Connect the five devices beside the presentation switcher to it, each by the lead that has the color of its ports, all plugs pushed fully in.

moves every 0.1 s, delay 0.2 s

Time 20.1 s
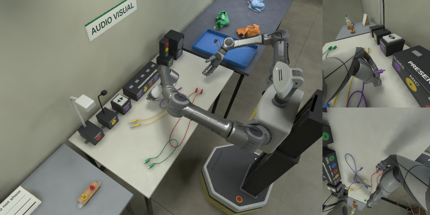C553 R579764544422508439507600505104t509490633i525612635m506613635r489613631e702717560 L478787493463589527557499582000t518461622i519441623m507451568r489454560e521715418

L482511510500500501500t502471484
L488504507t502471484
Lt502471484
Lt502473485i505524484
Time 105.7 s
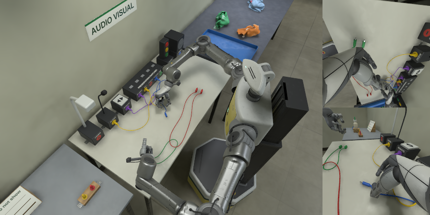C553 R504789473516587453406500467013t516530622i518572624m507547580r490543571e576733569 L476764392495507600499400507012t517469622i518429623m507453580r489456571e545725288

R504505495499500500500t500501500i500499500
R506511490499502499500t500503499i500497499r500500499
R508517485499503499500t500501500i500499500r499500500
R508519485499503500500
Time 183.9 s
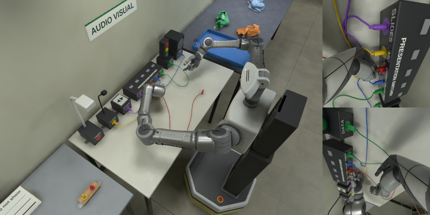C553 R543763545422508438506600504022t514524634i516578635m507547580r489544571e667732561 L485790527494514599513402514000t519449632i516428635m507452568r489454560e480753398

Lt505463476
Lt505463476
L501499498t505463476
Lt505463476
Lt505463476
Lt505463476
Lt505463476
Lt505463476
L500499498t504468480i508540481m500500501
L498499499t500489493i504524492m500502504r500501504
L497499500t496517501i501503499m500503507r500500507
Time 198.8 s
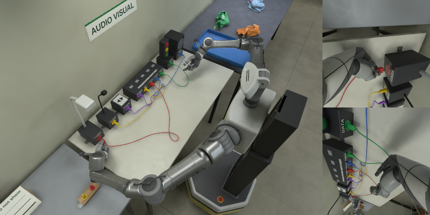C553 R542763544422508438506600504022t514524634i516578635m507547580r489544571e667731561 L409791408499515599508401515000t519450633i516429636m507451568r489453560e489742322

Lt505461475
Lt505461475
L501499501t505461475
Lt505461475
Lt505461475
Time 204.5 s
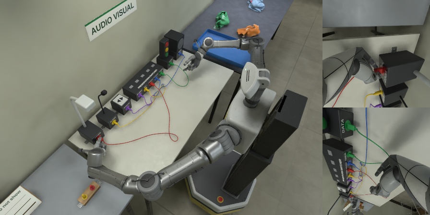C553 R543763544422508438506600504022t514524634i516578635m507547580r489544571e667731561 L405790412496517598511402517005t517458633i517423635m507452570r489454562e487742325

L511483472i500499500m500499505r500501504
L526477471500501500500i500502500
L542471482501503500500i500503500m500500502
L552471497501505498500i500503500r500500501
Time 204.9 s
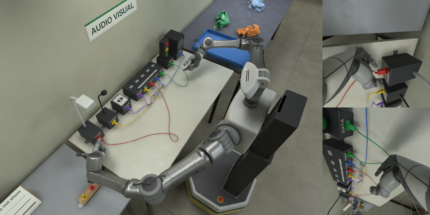C553 R542763544422508438506600504022t514524634i516578635m507547580r489544571e667731561 L407786403496517598511402517024t514475634i516417635m507453579r489457570e489740321

L555475517502508497500i500503500e516474481
L553480531503509496500i500503500e508481492
L552483538503510496500i500503500
L552484538502511496500
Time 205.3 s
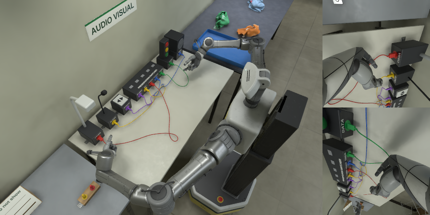C553 R543762544422508438506600504022t514524634i516578635m507547580r489544571e667731561 L427775404503515599510402515023t514476634i517421635m507453580r489457571e498728308

L553482538502511496500
L551483537503510496500
L547484535503509496500
L541487530502508496500
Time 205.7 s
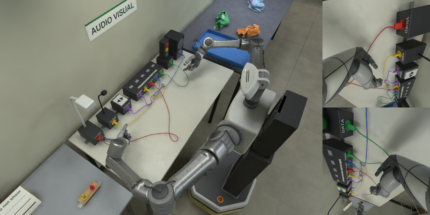C553 R543763544422508438506600504022t514524634i516578635m507547580r489544571e667732561 L449769419517512598506401511022t514476634i517423635m507453580r489457571e499723307

L532490523502507497500
L523493517501505498500
L513495509501503499500
hold
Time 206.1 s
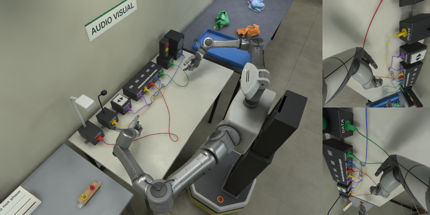C553 R543763544422508438506600504022t514524634i516578635m507547580r489544571e667732561 L464764430527508596502400508022t514476634i517423635m507453580r489457571e497724309

hold
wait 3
L500500500
hold
hold
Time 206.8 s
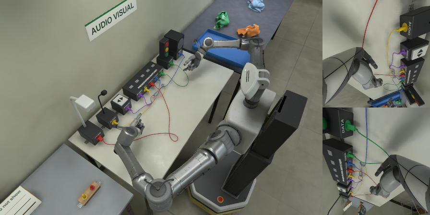C553 R543763544422508438506600504022t514524634i516578635m507547580r489544571e667732561 L466763432529508595502400508022t514476634i517423635m507453580r489457571e496724310

L501499500
hold
hold
hold
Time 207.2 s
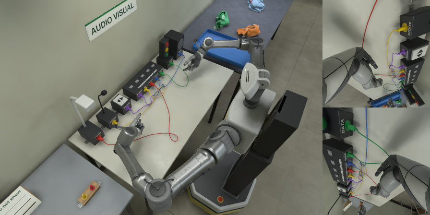C553 R543763544422508438506600504022t514524634i516578635m507547580r489544571e667732561 L466764432529508595502400508022t514476634i517423635m507453580r489457571e496725310

hold
hold
hold
hold
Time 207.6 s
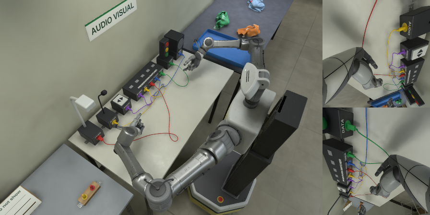C553 R543763544422508438506600504022t514524634i516578635m507547580r489544571e667732561 L466764432529508595502400508022t514476634i517423635m507453580r489457571e496725310

done
